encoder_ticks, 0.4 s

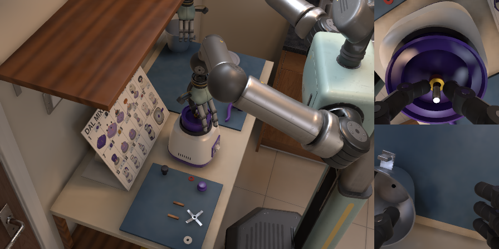R joints 108 47 -136 45 -74 32 -13, 589 -595 174, 0 0 -100, -19 98 0, 82, tips 0 -51 145, 23 49 147, 0 49 147, -23 49 147. L joints 115 0 -111 95 -66 23 -41, 476 -63 204, 0 0 -100, 70 -71 0, 12, tips 0 16 144, 23 -77 145, 0 -14 145, -23 -78 145. Torso joints 811. Base. Camera 427 989 1291, 5 -67 -74, -99 -13 5
3279,2582,498,2564,1204,2406,1897,82,0,-51,145,23,49,147,0,49,147,-23,49,147,3354,2048,781,3127,1294,2305,1587,12,0,16,144,23,-77,145,0,-14,145,-23,-78,145,811,0,0,2048

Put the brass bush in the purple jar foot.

3279,2582,498,2564,1204,2406,1897,82,0,-51,145,23,50,147,0,49,147,-23,49,147,3345,2047,776,3128,1299,2294,1588,0,0,9,141,23,-77,146,0,-5,141,-23,-78,145,811,0,0,2048
